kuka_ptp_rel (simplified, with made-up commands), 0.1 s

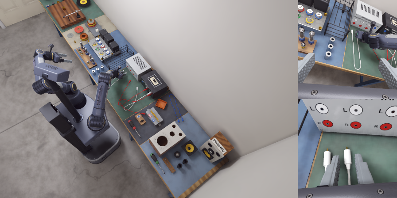R joints -42 73 -9 80 84 -31 119, 599 127 32, 73 4 -68, 5 -100 0, 25. L joints 49 -42 -18 117 32 81 113, 209 359 388, 76 -24 -61, -5 -95 31, 110. Torso joints 530. Base. Camera -70 -846 1779, 34 30 -89, 72 -69 4

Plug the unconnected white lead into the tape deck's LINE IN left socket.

R: PTP_REL {A1 0.33, A2 0.80, A3 -0.17, A4 -0.68, A5 -0.83, A6 0.45, A7 0.66}
